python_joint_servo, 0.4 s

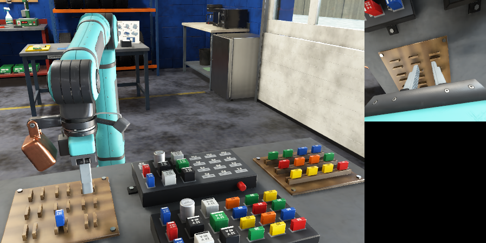R joints 6 -2 101 0 81 80, 634 -55 82, 0 1 -100, 100 7 0, 32. Camera 1283 1 460, -91 22 -36, 23 97 0
arm.servo_j([0.099, -0.033, 1.758, 0.005, 1.418, 1.403])
arm.gripper.move(0.032)

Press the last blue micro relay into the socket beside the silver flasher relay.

arm.servo_j([0.184, 0.045, 1.745, -0.001, 1.349, 1.319])
